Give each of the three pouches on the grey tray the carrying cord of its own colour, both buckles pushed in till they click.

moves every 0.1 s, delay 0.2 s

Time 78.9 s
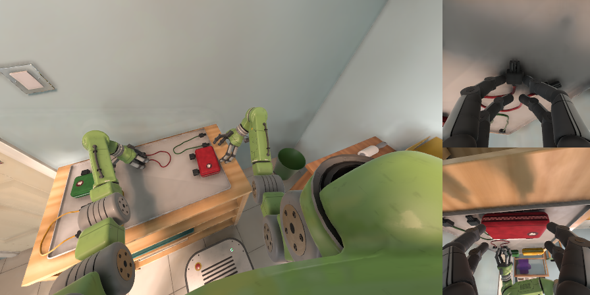C552 R499655363438576482528500404103t518441647i518560647m482559646r482441646e539626300 L394670360527593525431501573024t519515647i518475647m482491645r482510646e416615277 E478552

Li500541480m500525484r500475484
Lt500477488i500539481m500523485r500476485
Lt500478489i500539482m500523486r500477486
hold
L500499499t500476487i500541479m500525484r500475484
L500495499i500542479r500474484
L502488499501498500500i500543478m500526483
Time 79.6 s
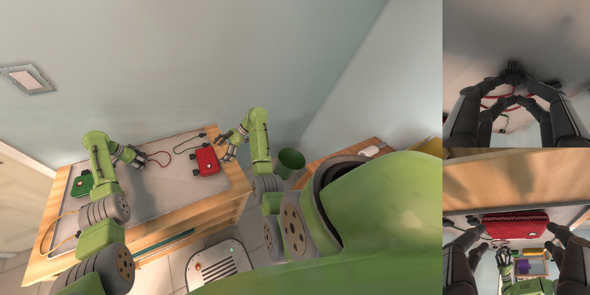C552 R499655363438576482528500404103t518441647i518560647m482559646r482441646e539626300 L394670360527593525431501573021t519513646i518476647m482496643r482506643e416615277 E478552

L505480497501494500500t499481491i500535485m500519490r500481490
L510480495501488500500t499488495i500525491m500510495r500490495
L513487494500483500500t500489495i500524491m500508496r500491496
L514495494500480500500t500485494i500527490m500512494r500488494
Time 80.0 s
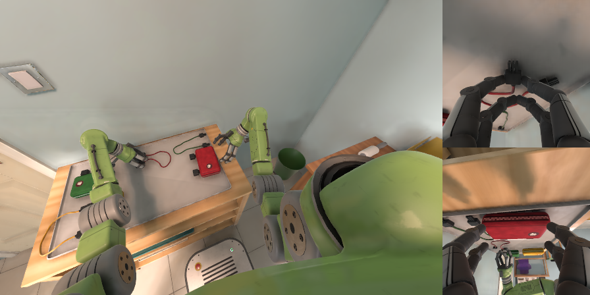C553 R499655363438576482528500404103t518441647i518560647m482559646r482441646e539626299 L395665359526593528427500568021t518513646i518476647m482496643r482506643e419616274 E478552

L514498495500480500500t500482492i500530488m500516492r500484492
L514499495500480500500t500483493i500528489m500514493r500486493
L514500494500480500500t500485494i500524491m500510495r500489495
L514500493500480500500t500484493i500526490m500512494r500487494
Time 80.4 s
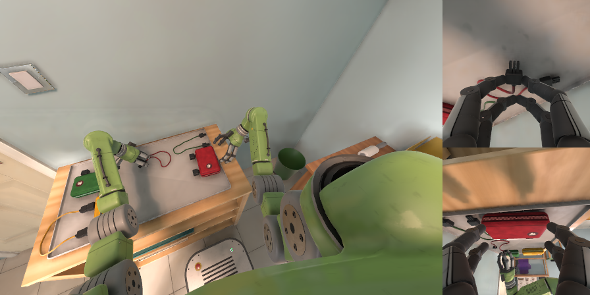C552 R499655363438576482528500404103t518441647i518560647m482559646r482441646e539626299 L401662357515593534409499542022t518514647i518477647m482496643r482506644e425621268 E478552

L514499493500480500500t500485494i500524492m500510495r500489495
L514499494500480499500t500484493i500526490m500512494r500487494
L514500494500480499500t500481491i500529488m500516491r500484491
L513500493500480500500t500479490i500533486m500519489r500480489
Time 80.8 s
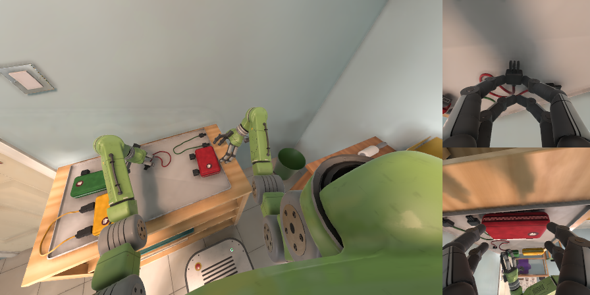C552 R499655363438576482528500404103t518441647i518560647m482559646r482441646e539626300 L407663355505593537401500514022t518515647i518477647m482496643r482507644e432625262 E478552

L514500493500480500500t500476488i500536483m500522487r500477487
L514499493500480500500t500474486i500539480m500525484r500475484
L514499493500480500500t500473486i500541479m500526483r500474483
L513500492499480500500
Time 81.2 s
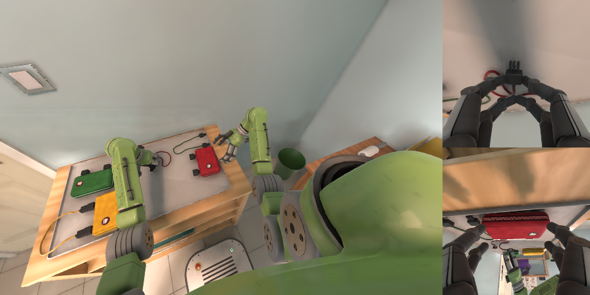C552 R499655363438576482528500404103t518441647i518560647m482559646r482441646e539626299 L412662352494592538401500485021t518514647i518477647m482496643r482506643e437627258 E478552

L513500492500479500500
L514499493500479500500
L514500493500480500500
L514499493500480500500
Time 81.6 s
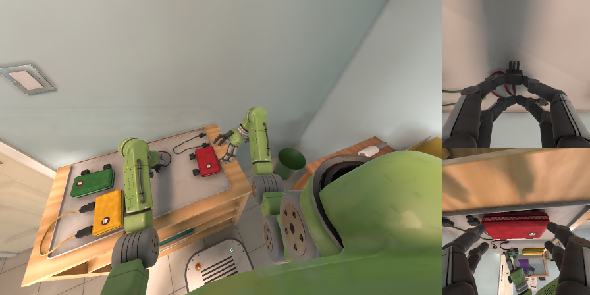C552 R499655363438576482528500404103t518441647i518560647m482559646r482441646e539626300 L416663350485593535408500460021t518514647i518477647m482496643r482506643e441628256 E478552

L514500491500480499500
L514499492500480499500
L514500492500480500500
L514500492500479500500
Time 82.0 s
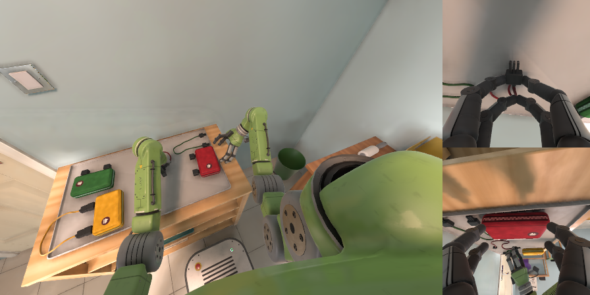C552 R499655363438576482528500404103t518441647i518560647m482559646r482441646e539626300 L422663347475593528426500433021t518514647i518477647m482496643r482506643e445627255 E478552

L514500491500479500500
L514499491500479500500
L514499491500480500500
L514499492500480500500
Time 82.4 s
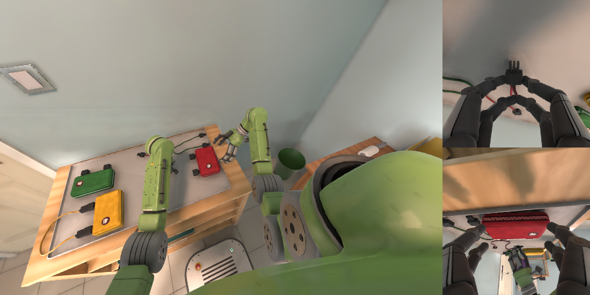C552 R499655363438576482528500404103t518441647i518560647m482559646r482441646e539626300 L427663344468592521445500416021t518514647i518477647m482496643r482506643e448625256 E478552

L514499492500480499500e506494508
L515499491500479499500e506495510
L515499491500479500500e506493510
Re500500501 L515500491499479500500e506488509
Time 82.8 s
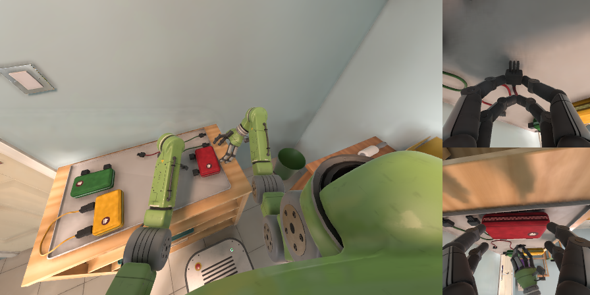C552 R499655363438576482528500404103t518441647i518560647m482559646r482441646e539626300 L433662340464593511471500404021t518514647i518477647m482496643r482506643e450622259 E478552

L515500492500480500500
L515500491500480500500
L515500491500480499500
L515502492500481499500
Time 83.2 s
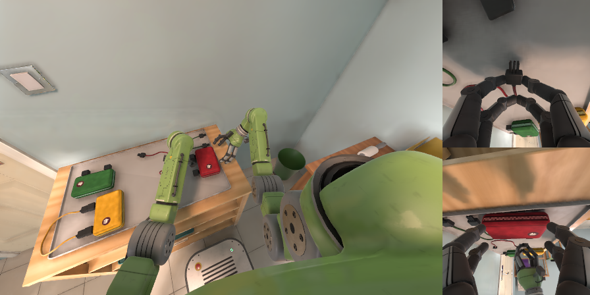C552 R499656363438576482528500404103t518441647i518560647m482559646r482441646e539627300 L439664337462592500500500400021t518514647i518477647m482496643r482506643e453618262 E478552

L516506494500484500500t500476488i499537482m500523486r500477486
L513508496500489500500t500482492i499528488m500515492r500485492
L508507498t500487495i499522492m500508496r500491496
L503504499501498499500i499522492
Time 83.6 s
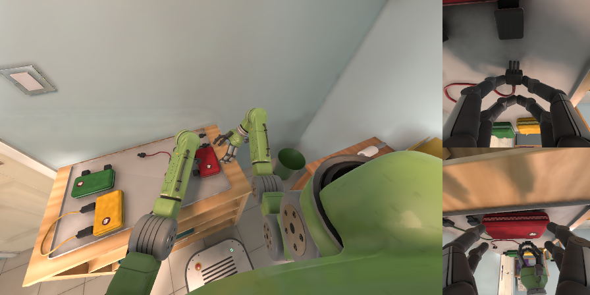C552 R499656363438576482528500404103t518441647i518560647m482559646r482441646e539627300 L446665334463592490525499403021t518514647i518477647m482496643r482506643e455614264 E478552

Li499522493r500491496
Li499522493
Li499522493
Li499522492
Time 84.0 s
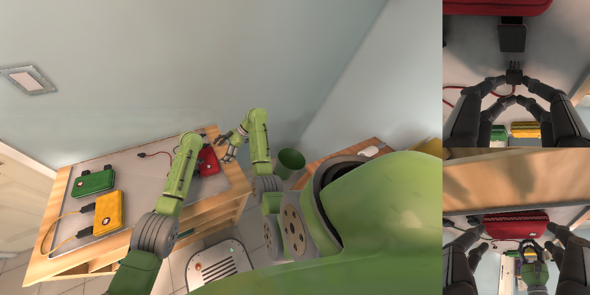C552 R499656363438576482528500404103t518441647i518560647m482559646r482441646e539627300 L447667334464593490528500404022t518515647i518477647m482495644r482506644e455615264 E478552

Li499522492
Li499522492
Li499522492
Li499522492
Li499522492
Li499522492
Li499522492
Li498522492
R497502498 Li498522492
R495506498 L501500500i498522492
R492510497 L503500501500499501500i498522492
R490512497501499500500 L505500501i498522492
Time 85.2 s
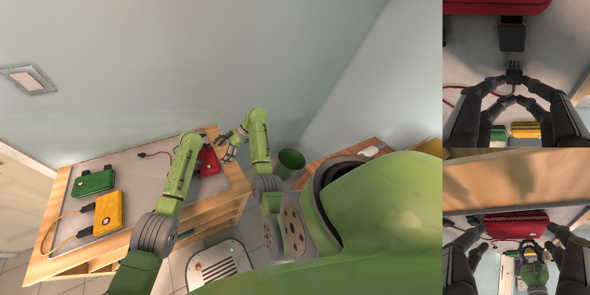C552 R498658363438576482528500404103t518441647i518560647m482559646r482441646e538628299 L448667334464593490528500404022t518515647i518477647m482495644r482506644e455615265 E478552

R489513496 L507499501500499500500i498522492
R490511496 L507499501i498522492
R492508496 L508499502i498522492
R495504498 L508500501i498522492
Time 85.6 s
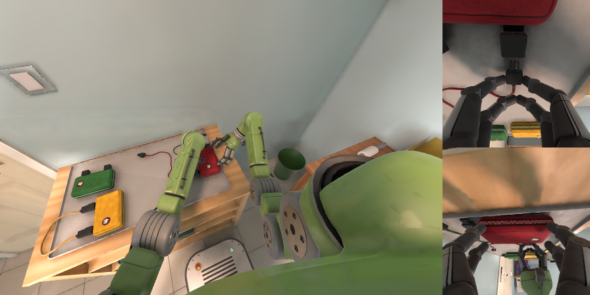C552 R494662362438576482529500404103t518441647i518560647m482559646r482441646e537631298 L450667335464593489529500404022t518515647i518477647m482495644r482506644e457613266 E478552

L507499501i498522492
R499499499 L506500501i498522492
L505500500i498522492
Ri500499500 L504500500t501483492i498525490m500513493r500487493
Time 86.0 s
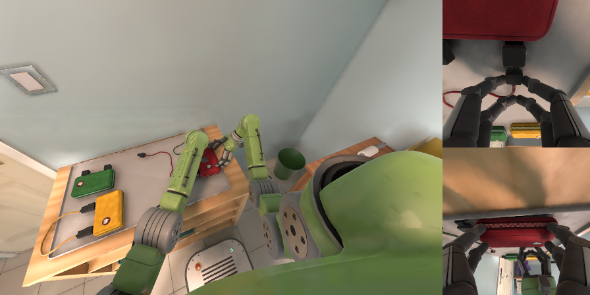C552 R493664362438576482529500404103t518441647i518560647m482559646r482441646e537631298 L453667336464592489529500404022t518515647i518477647m482495644r482506644e458613268 E478552

Lt501480491i498529488m500516491r500484491
Lt501478489i498533485m500519489r500481489
Ri500498500 Lt500476488i498536483m500522487r500478487
Lt500474486i498539481m500525485r500475485
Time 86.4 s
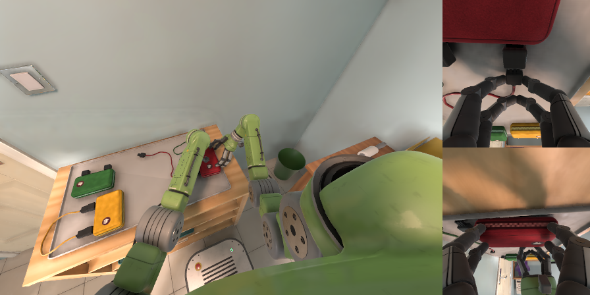C552 R493664362439577482529501404104t518441647i518561646m482559646r482441646e537631298 L454668336463592489529500404022t519515647i518477647m482495643r482506643e458613268 E478552

Lt500473485i498540479m500526483r500474483
L503499499i498540479
R497500497i500498501 L504499499501500498500i498540479
R496500497 L506499500i498540479
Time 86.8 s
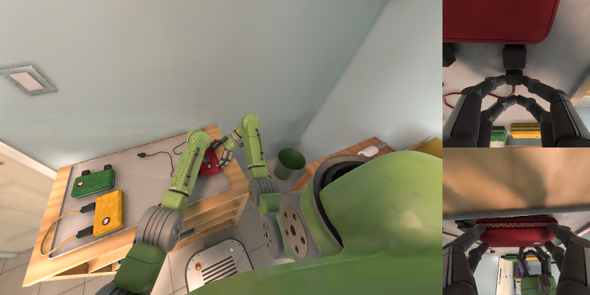C552 R493664362439577482530501404104t518440647i518560646m482559646r482441646e537631298 L454668336463592489529500404021t518514647i518477647m482496643r482506643e458613268 E478552

R495499496499502500500 L508499500501500498500i498540479
R494499497i500497501 L508499500i498540479
R493499496500503501500 L510499501i498540479
R492500496 L511499502i498540479
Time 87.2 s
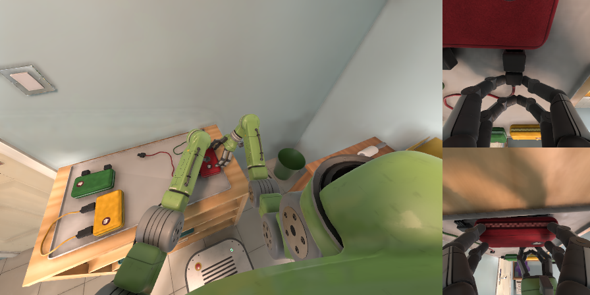C552 R492664362439577481529500404104t518440647i518561646m482559646r482441646e536631298 L455668336464593489530500405021t518514646i518477647m482496643r482506643e459612268 E478552

R491500495t500499499 L513498502
R490500496499503502500i500495502 L513498502
R491500496 L510498502
R491500495499504502500i500494502 L510498502
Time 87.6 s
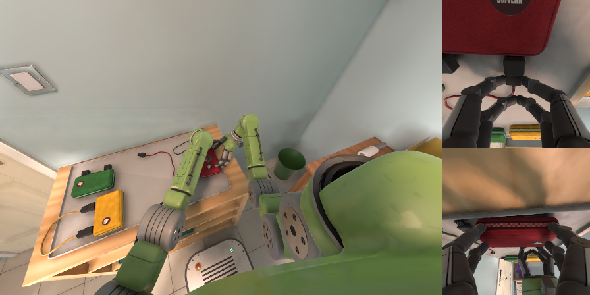C552 R492664362440578482529501404105t519441646i518562646m482559646r482441646e536631298 L457668336464592489530500405021t517514647i518477647m482496643r482506643e460612269 E478552

Rt500498500i500493502
hold
Rt499498501i500492503
R491501496
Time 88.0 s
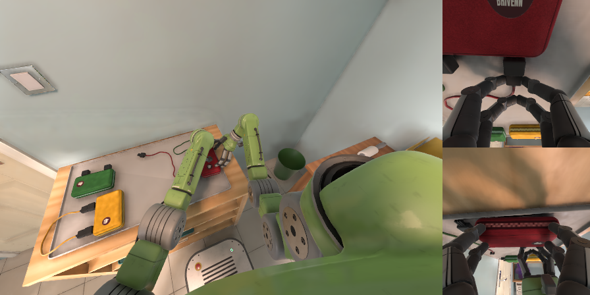C552 R492664362440578482530500405105t519440647i518562646m482559646r482441646e536631298 L457668337463592488530500405021t517514647i518477647m482496643r482506643e460612269 E478552

R492501496i500492503 L506497502
R493501496499503503500 L503497502
R495501497i500491503 L499497501
R497500498499502502500 L496497499
R499500498 L495498498
R500500498500501501500t500501500i500493501 L494498497
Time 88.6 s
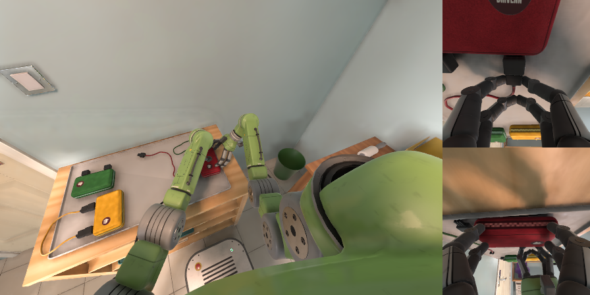C552 R492664362440577481530500405105t518439647i518560647m482559646r482441646e536631298 L456668337465593489530500405021t518514646i518477647m482496643r482506643e459612269 E478552

hold
Ri500501499 L498499498t500479490i500533485m500519489r500481489
Ri500505498 Lt500486494i500524491m500510495r500490495
Ri500506498 Lt500487495i500522492m500508496r500491496
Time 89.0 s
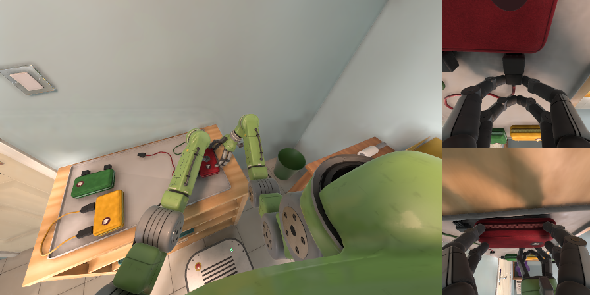C552 R492664362439577481529500404097t518440647i518553648m482559646r482441646e537631298 L455667336465593489529500404021t519514646i518477647m482496643r482506643e458612268 E478552

R500499499i500505499 Li501522492
Li501522492
hold
R499498499
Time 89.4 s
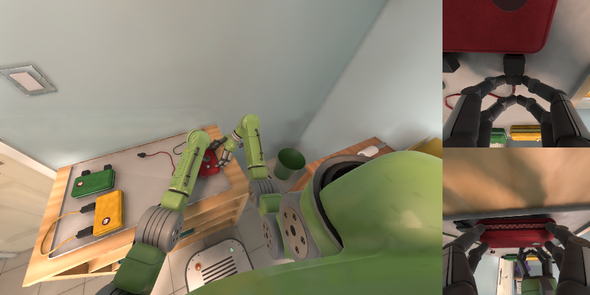C552 R492664362439577481529500404104t518440647i518560647m482559646r482441646e537631298 L455667336465593489529500404022t519515647i518477647m482495643r482507644e458612268 E478552

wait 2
R499499498 Li501522492
Li501522492
Lt500493497i501511497m500505498r500495498
L499499499t500499500i500501500m500501500r500499500
L499498499t500501500i500499500m500499500r500501500
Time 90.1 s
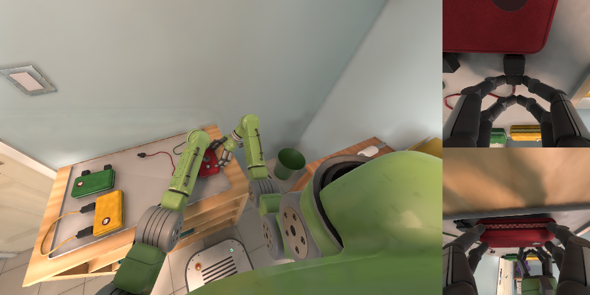C552 R492664362439577481529500404104t518440647i518560647m482559646r482441646e536631298 L455667336465593489529500404023t519515647i518477647m482495644r482507644e458612268 E478552

Lt500502500i500499500m500498500r500502500
Lt500502500i500498500m500498500r500502500
Lt500503500i500498500m500497500r500503500
L500497498t500508499i500493499m500487501r500512501
L499492498t500510499i500491499m500481502r500517502
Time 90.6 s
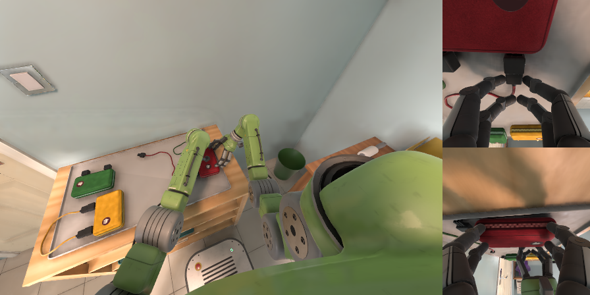C552 R492664362439577481529500404104t518440647i518560647m482559646r482441646e536631298 L455667336465593489529500404028t519518647i518474648m482492644r482510644e458612268 E478552

L499485498i500494499m500483502r500515502
L499480499499500501500i500499499r500510501
L499479499i500503500m500494501
L499482499i500505500
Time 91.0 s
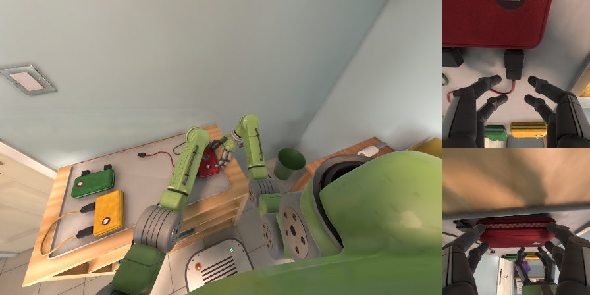C552 R492664362439577481529500404104t518440647i518560647m482559646r482441646e537631298 L455662336465593489529500404045t519528646i518467647m482475646r482526646e458609268 E478552

L499487498
hold
Li500501500
hold
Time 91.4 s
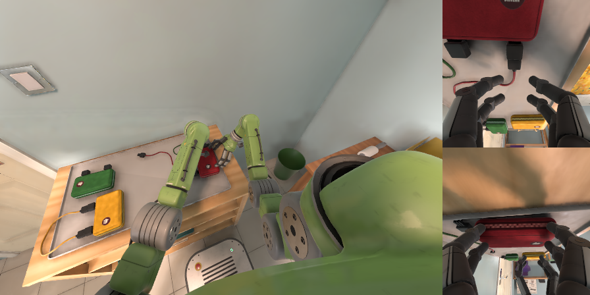C552 R492664362439577481529500404104t518440647i518560647m482559646r482441646e536631298 L454657336465593489529500404041t519528646i518471647m482472646r482528646e458606268 E478552

hold
L492499503500501501500t500502500i500498500m500498500r500503500
L483499508500503502500
L469499514500506503500
L458500520499508504500
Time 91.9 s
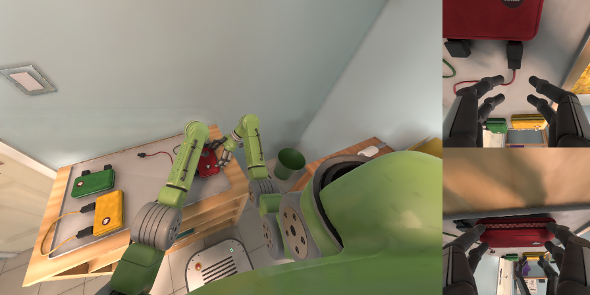C552 R492664362439577481529500404104t518440647i518560647m482559646r482441646e536631298 L452657337463592489528500404042t519529646i518471647m482471646r482529646e458606270 E478552

L450499523499509505500
L448499525499509506500
L448499525500510506500
L448499524500510506500
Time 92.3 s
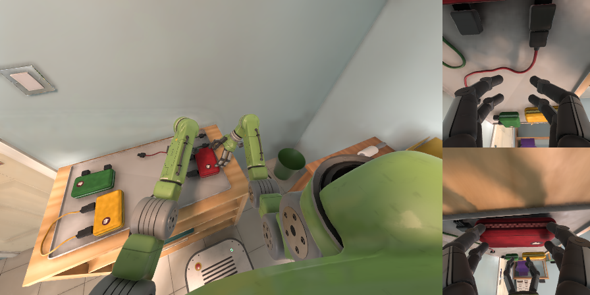C552 R492664362439577481529500404104t518440647i518560647m482559646r482441646e537631298 L435657346457590491518499402044t519530646i518470647m482470646r482531646e453609276 E478552

L448498524501510506500
L448498524501510506500e483504514
L448499525501510506500
L448500524501510506500
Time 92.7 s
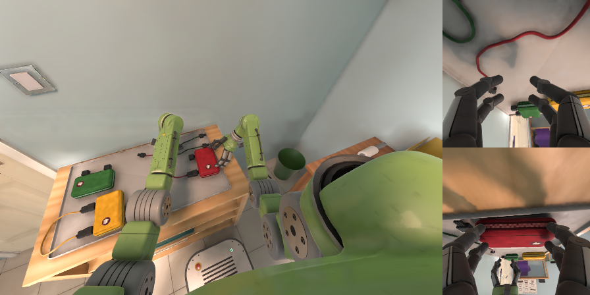C552 R492664362439577481529500404104t518440647i518560647m482559646r482441646e537631298 L414656357450586497505499400044t519530646i518470647m482470646r482531646e446610283 E478552

L449498524502510506500
L453499522502510506500
L464498517501508505500
L476499511501505503500
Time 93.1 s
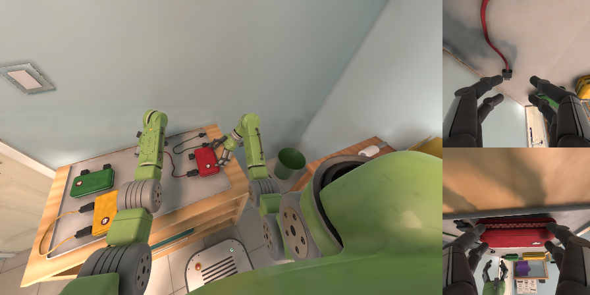C552 R492663362439577481529500404104t518440647i518560647m482559646r482441646e537631298 L393655368443582504492499400044t519530646i518470647m482470646r482531646e438607289 E478552

L489499505501503502500
hold
hold
hold
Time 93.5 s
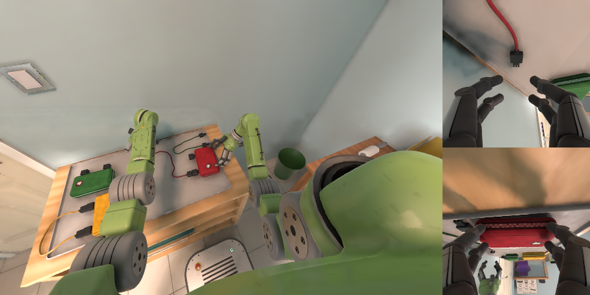C552 R492663361439577481529500404104t518440647i518560647m482559646r482441646e537631297 L384655372440580508485499401044t519530646i518470647m482470646r482531646e436605291 E478552

hold
hold
L500506498
L500513498
